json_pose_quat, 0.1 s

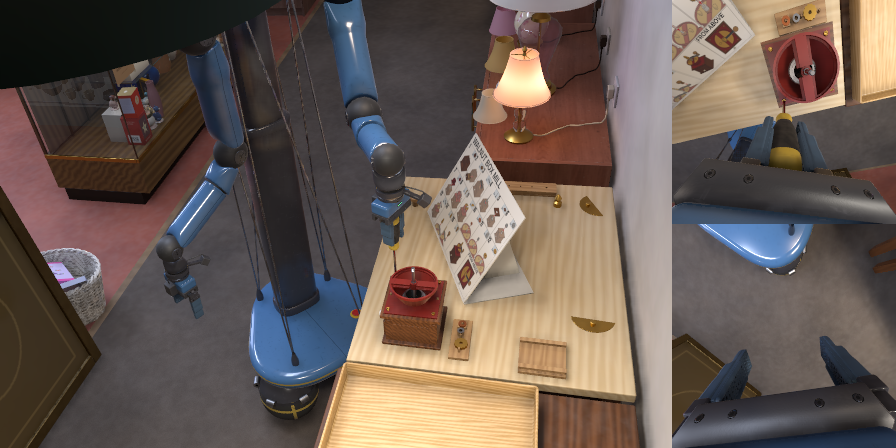R 132 -449 726, 0 0 -100, 98 22 0, 94. L 592 -7 1054, 0 0 -100, 32 -95 0, 30. Base. Camera 1663 -729 2111, -70 37 -61, 53 84 -10
{"right": {"position": [0.132, -0.449, 0.726], "rotation": [0.001, 0.624, 0.781, -0.001], "gripper": 0.094}, "left": {"position": [0.592, -0.007, 1.054], "rotation": [0.002, -0.987, -0.162, -0.001], "gripper": 0.030}, "base": [0.000, 0.000, 0.000]}

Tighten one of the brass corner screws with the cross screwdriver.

{"left": {"position": [0.592, -0.007, 1.055], "rotation": [0.002, -0.987, -0.161, -0.001], "gripper": 0.000}}
